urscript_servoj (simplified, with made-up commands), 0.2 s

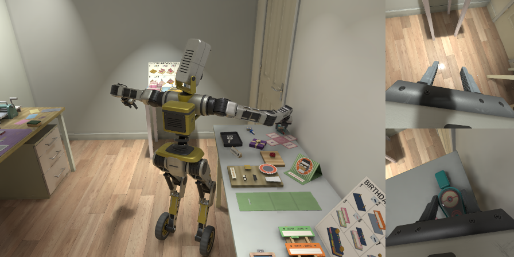R joints 54 64 -53 54 -88 58 -35, 550 -543 828, 49 13 -86, 26 -96 0, 54. L joints 39 98 -63 69 -47 42 -49, 393 665 881, 59 -3 -81, -6 -100 0, 53. Torso joints 366. Base. Camera -1331 -635 1657, 83 36 -43, 39 -92 -1
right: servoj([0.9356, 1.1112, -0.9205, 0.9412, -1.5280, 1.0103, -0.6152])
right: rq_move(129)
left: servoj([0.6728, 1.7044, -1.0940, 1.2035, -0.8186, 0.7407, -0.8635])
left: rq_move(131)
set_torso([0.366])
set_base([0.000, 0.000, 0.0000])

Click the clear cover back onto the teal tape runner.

right: servoj([0.9288, 1.1065, -0.9204, 0.9345, -1.5253, 1.0021, -0.6215])
right: rq_move(152)
left: servoj([0.6726, 1.7037, -1.0948, 1.2030, -0.8177, 0.7402, -0.8645])
